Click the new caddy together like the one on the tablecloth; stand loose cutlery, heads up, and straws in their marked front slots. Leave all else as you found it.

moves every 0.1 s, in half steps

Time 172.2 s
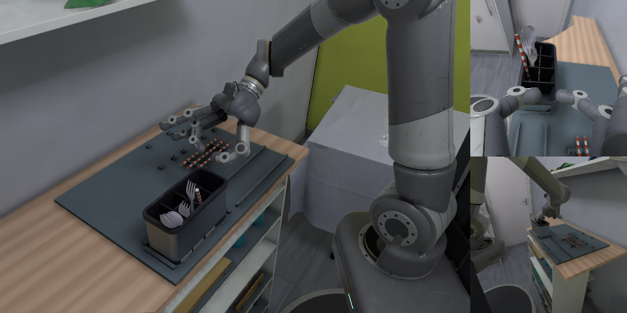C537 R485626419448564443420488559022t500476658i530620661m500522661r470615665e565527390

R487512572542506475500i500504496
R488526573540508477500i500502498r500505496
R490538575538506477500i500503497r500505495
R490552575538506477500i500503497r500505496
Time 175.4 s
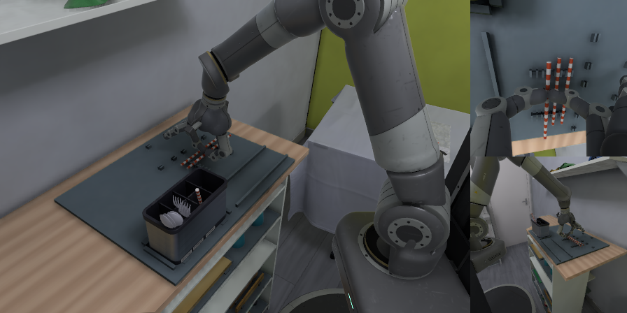C537 R481656459485598510419482556000t500486658i530619662m500509660r470618662e546532391

Ri500492506r500492506
R501498498498500499500i500492506r500492505
R501486498492498504500i500492505r500492505
R505470497484498510500r500492505
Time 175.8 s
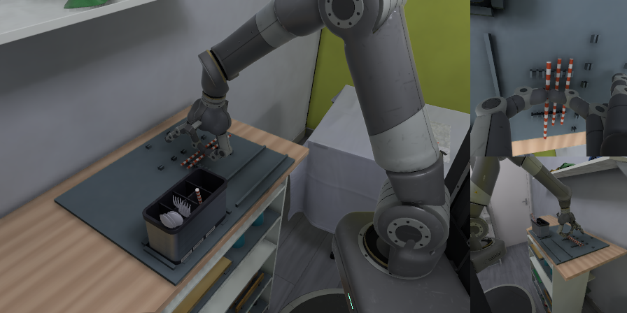C537 R481654458485599507419483556000t500486658i530610669m500509660r470608669e547532391

R512448492473496517500i500497502r500492505
R514430486464494525500i500495502r500492505
R515424482458494528500
R515426473458494528500
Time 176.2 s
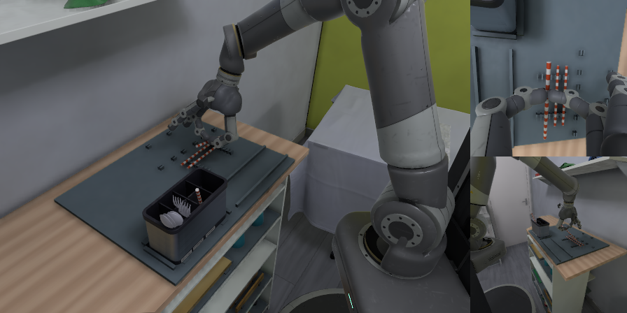C537 R484641455469594483420484558000t500486658i530602673m500509660r470599675e556530395

R516430462461494525500i500495503
R521432450462494523500i500493503
R524436440465494520500
R526444428469494518500
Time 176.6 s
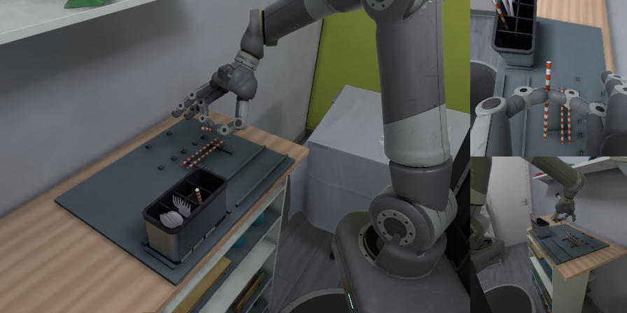C537 R488625444455579458420485558000t500486658i530595676m500509660r470598675e563528395

R526448422470494517500
R525450420470494517500
R525452420469494518500
R524454418467494517500
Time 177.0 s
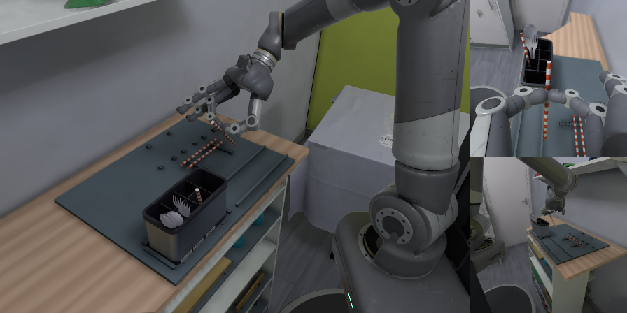C537 R494614426447562441420487558000t500486658i530594676m500509660r470598675e570525389

R514460418469494516500
R500466419470494517500
R484474419472494515500
R466482419473496514500
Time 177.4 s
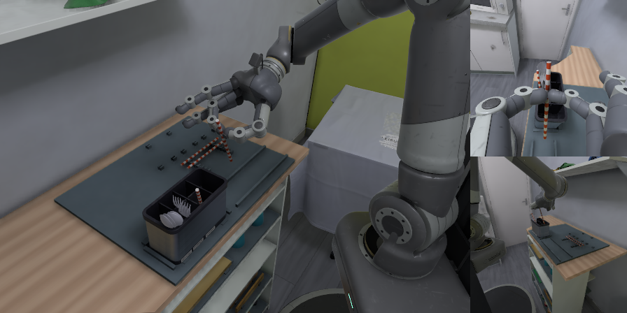C537 R494605408443541428419489558000t500486658i530594676m500509660r470598675e573524384

R454496425474496512500
R449508434477496512500
R459524455484496510500
R474540475491498505500
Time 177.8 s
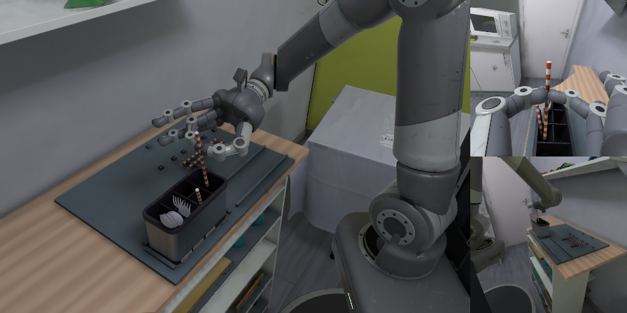C537 R484606393443524421418491557000t500486658i530594676m500509660r470598675e568526388

R488552493
R497560503
R502564507
R501564508
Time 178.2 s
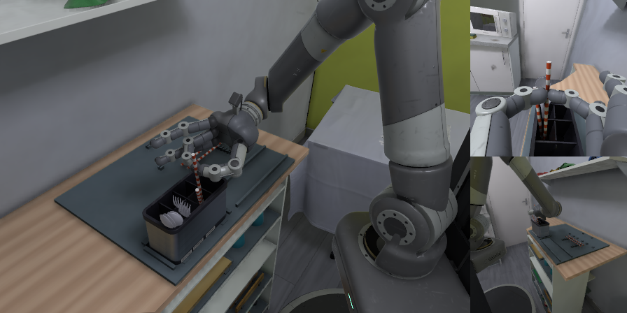C537 R482619393443521421418492557000t500486658i530594676m500509660r470598675e560529396

R501554506
R502542504
R500528503
R500518503
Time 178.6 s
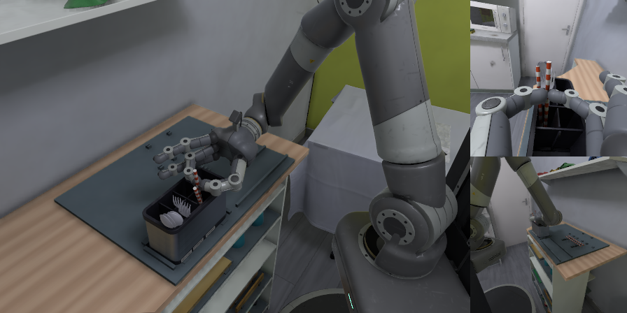C537 R482629394443521421418492557000t500486658i530594676m500509660r470598675e554533403

hold
hold
hold
Rt500503498m500496498
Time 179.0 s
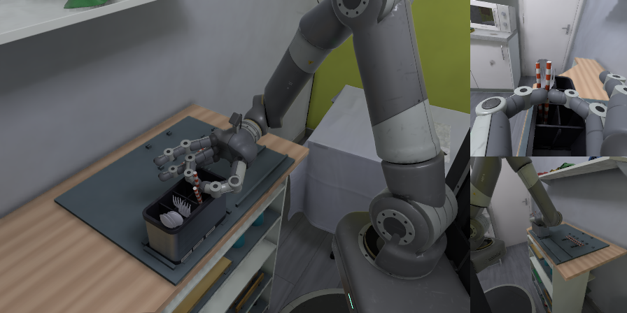C537 R482630395443522421418492557000t500486658i530594676m500509660r470598675e554534403

R502498504t500501500m500499500
R508496512504500498500t500498500m500502500
R513490522507502495500t500497500m500503500
R519484537515502492500t500495500m500505500
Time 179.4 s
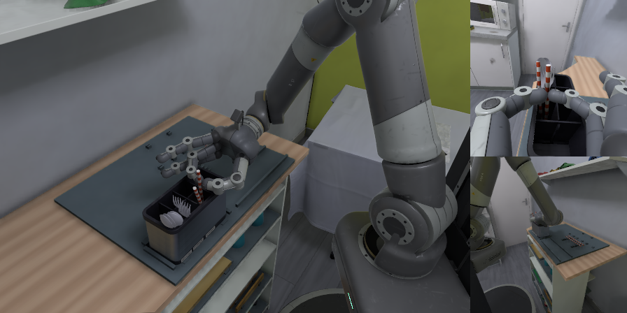C537 R484629397442525422419492557001t500485658i530594676m500510660r470598675e556532402

R519482552522504487500t500490500i500513494m500512500r500511494
R506484565531506482500t500492500i500517491m500511500r500518488
R491488573538506477500i500520488r500519487
R483490577542506475500i500516489r500515489
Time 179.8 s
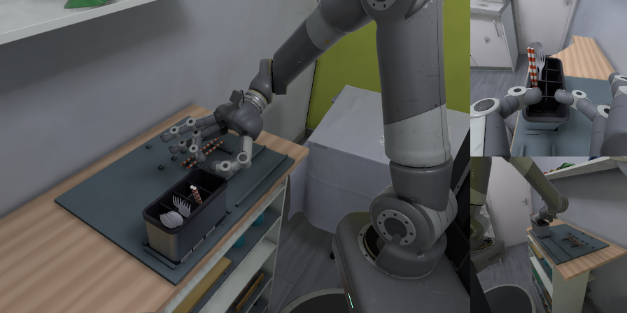C537 R486626411445549432419490558021t500477658i530609669m500521660r470613666e562528394

R480496580543506473500i500514490r500511492
R480504580543508473500i500510492
R479514579543508473500r500503497
R481526578540506477500i500502498r500503497
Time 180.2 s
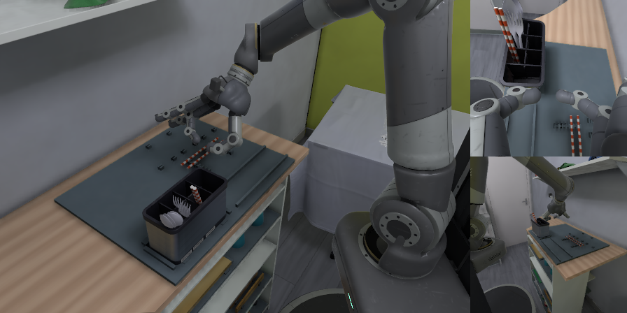C537 R482628430455577455420487559023t500476658i530622660m500522660r470622660e563527390

R481540578539504478500i500504496
R484552578536506478500r500504496
R485560574535506480500
R488564573535504480500
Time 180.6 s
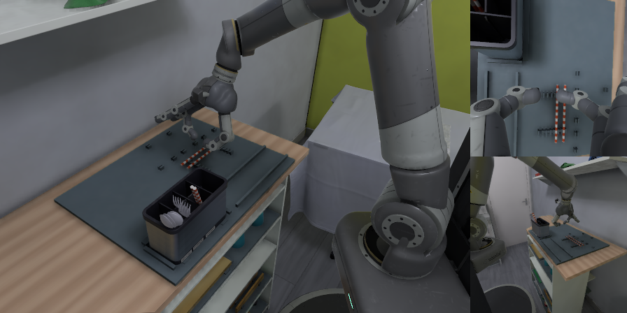C537 R479639448468592480420485558023t500476658i530621660m500522660r470622660e555530392

R488566571535504477500r500503497
R488566555534504479500
R489562538531504482500
R496548520523504488500
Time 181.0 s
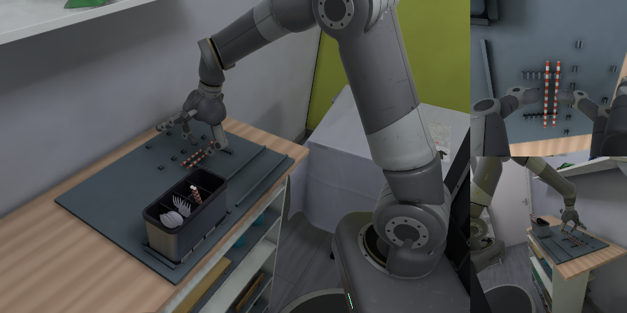C537 R476652461482598503419484557023t500476658i530621660m500522660r470621660e544534394

R499534507515502492500r500503497
R500518500
R500506497
Rr500503497
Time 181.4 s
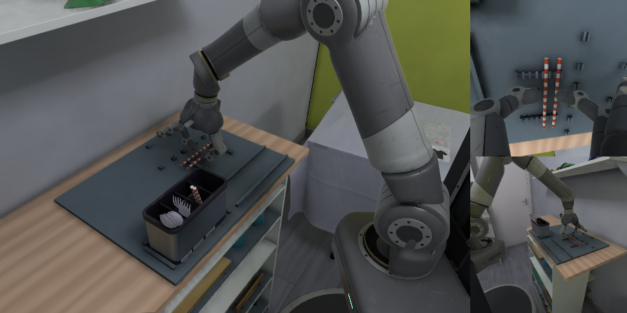C537 R476657462486599509419483557023t500476658i530621660m500522660r470620661e541536393

hold
R498504499t500504500i500503497m500495500r500505495
R500516500t500505500
R500526500t500505500m500495500
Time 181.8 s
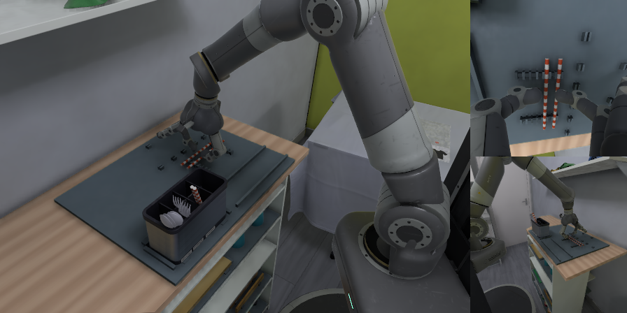C537 R476658462486599510419483557018t500478658i530621660m500519660r470619662e540536393

R500528500t500504500m500495500
R500522500t500503500m500495500
R500514500502500501500t500503500m500495500
R500508500t500504500m500495500
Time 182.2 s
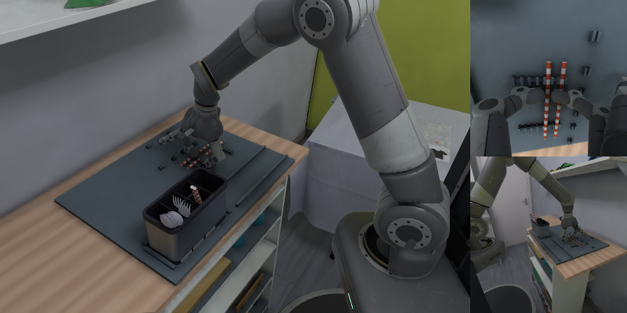C537 R476663462486599510419483557008t500482658i530620661m500513660r470619662e538537394

Rt500504500m500495500
Rt500504500m500495500
Rt500505500m500496500
Rt500505499m500500499
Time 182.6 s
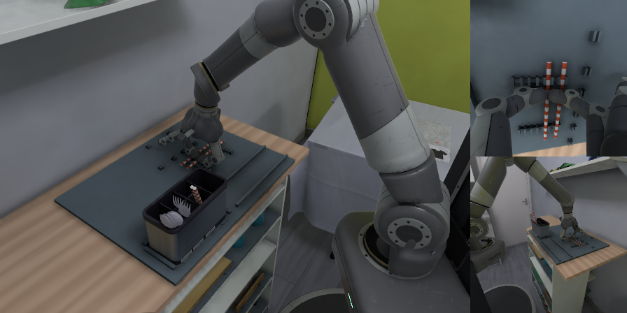C537 R476664462486598510419482556000t500486659i530620661m500509661r470619662e538537394

R503492500t500501498m500497498
R500482500t500501497i500502498m500494496r500504497
R500466500t500501498i500499501m500493496r500501499
R500458500i500498502r500498501
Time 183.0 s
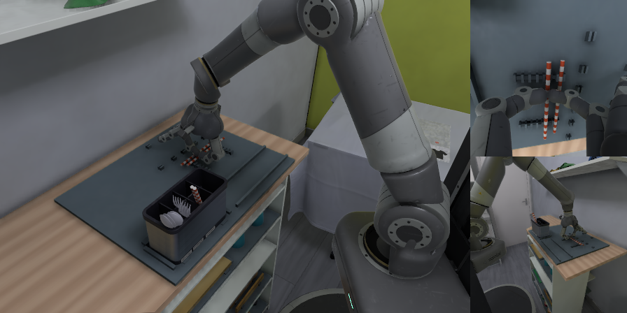C537 R476660462486598510419482556000t500486658i530619662m500508660r470621661e540536393

R500470500t500503499i500497502r500496503
Rt500503498i500496503m500494497r500492506
Rt500504498i500495504m500493497r500492506
R500500500i500492506m500492496r500492505
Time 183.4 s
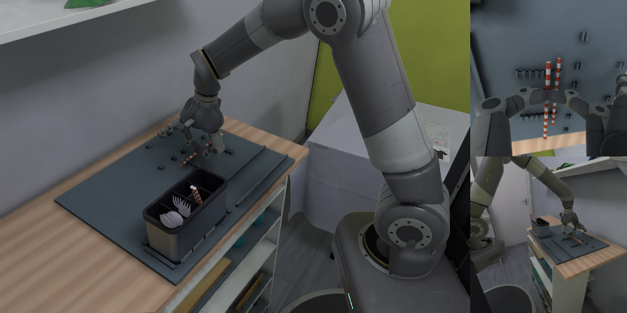C537 R476656462486598510419482557000t500486658i530615665m500508660r470613666e541535392

R501496498r500492505
R503484497492498504500t500505498i500496503r500492505
R505468494484498510500i500498501r500492505
R512446492473496517500r500492505
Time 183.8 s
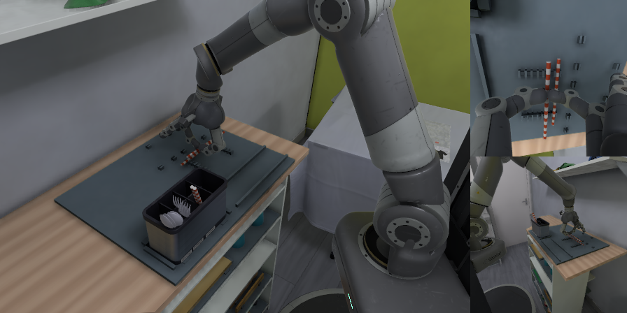C537 R477652461482598504419483557000t500486658i530609670m500508660r470604672e544534393

R518428484462494523500
R521422478457494527500i500496502
R521424468456494528500i500495503r500499500
R522430455460494523500
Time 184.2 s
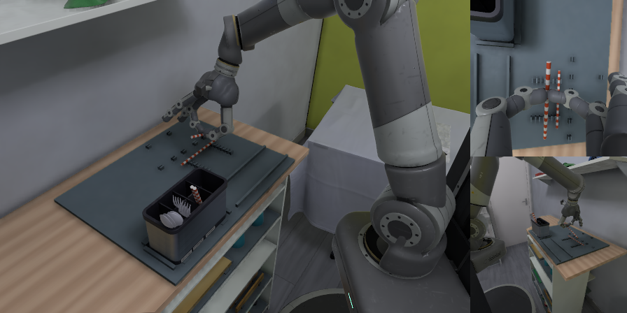C537 R481636455465590475420485558000t500486658i530605672m500508660r470599675e554532398

R525434448465496520500i500495503
R528440435467496517500r500498501
R530446426470496517500
R533450420472496515500r500497501
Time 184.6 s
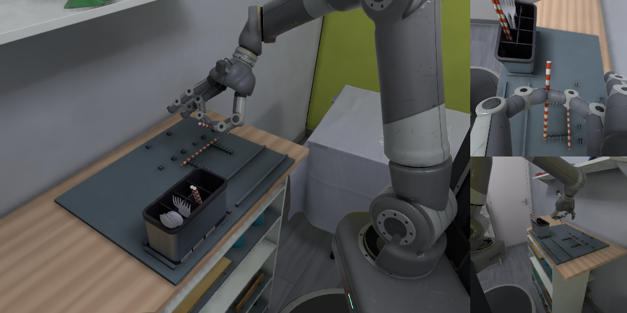C537 R487622441454576454420487559000t500486658i530601674m500508660r470597675e563528395

R532452418470496514500
R531454416469494516500
R528458417470494517500
R520460417472494515500
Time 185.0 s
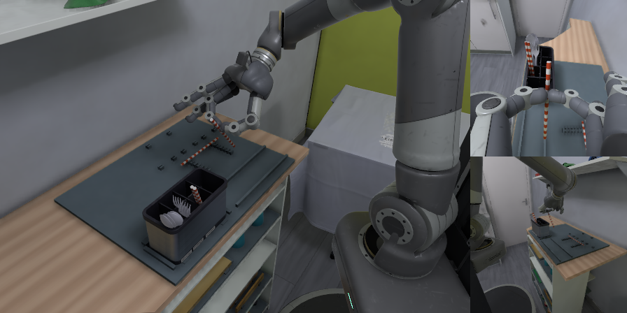C537 R493611423447559439420489559000t500486658i530601674m500508660r470595676e571525388

R508466418470494514500
R490476419471494513500
R471484419474496512500
R455494423474496512500
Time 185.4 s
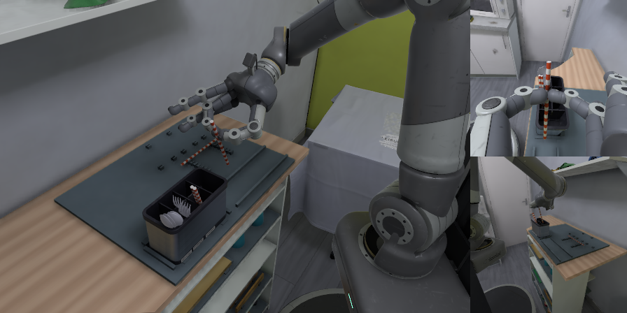C537 R491605404444540427419492558000t500486658i530601674m500508660r470595676e573524384

R448504431475496511500
R459522453484498507500
R475538471491498505500
R488552490495500503500
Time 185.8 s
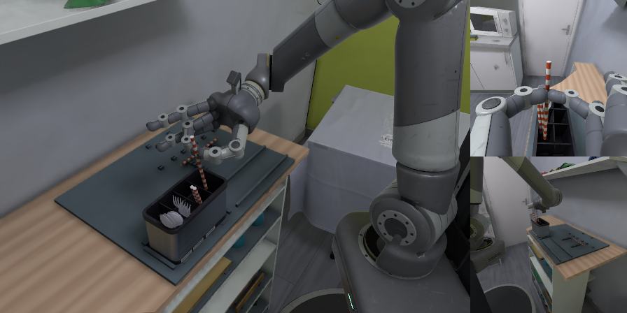C537 R482609393444526421418495557000t500486658i530601674m500508660r470595676e566526388

R496560502
R502564507
R504564508
R502556507
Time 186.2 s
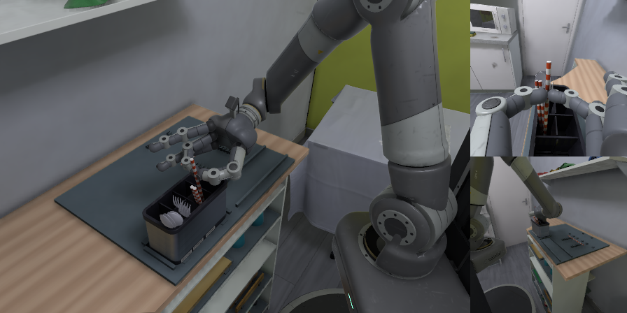C537 R482623394443525421418495557000t500486658i530601674m500508660r470595676e559530397

R502544504
R502530504
R500518503
hold
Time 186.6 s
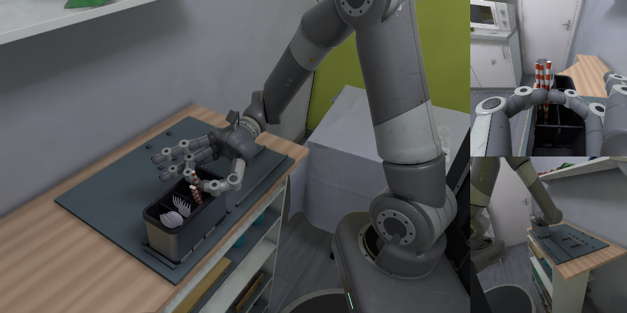C537 R482630395443525421418495557000t500486658i530601674m500508660r470595676e555533402

hold
hold
R502500501t500502499m500496498
R503500503t500501500m500499500
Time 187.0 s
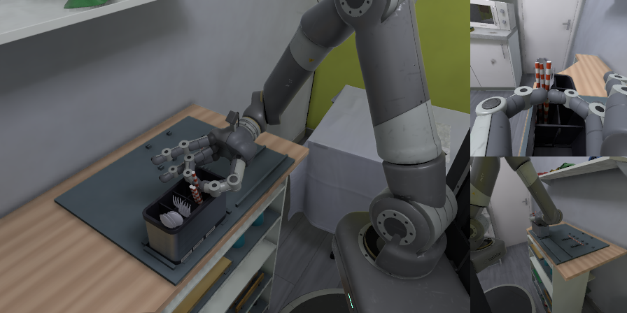C537 R482630395443525422418495557000t500486658i530601674m500508660r470595676e555533402

R508494512503500497500t500498500m500502500
R513488522507500495500t500497500m500503500
R516482537515502492500t500495500m500505500
R515480554523504488500t500490500i500510494m500512500r500512494
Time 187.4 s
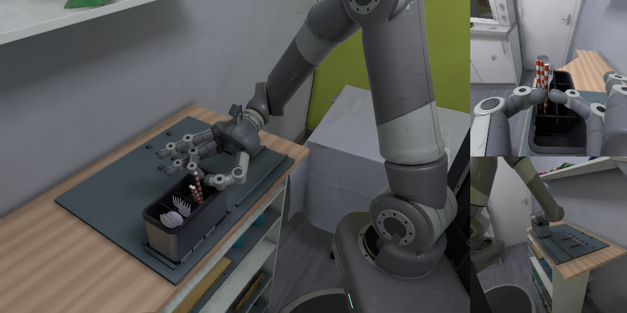C537 R485628400444532424419495558004t500484658i530601674m500511661r470595676e558531399

R502482569533504483500t500492500i500514491m500511500r500517491
R486488579539504478500i500514491r500517490
R476494584542506475500i500512491r500516489
R473498585545508475500i500510492r500514490
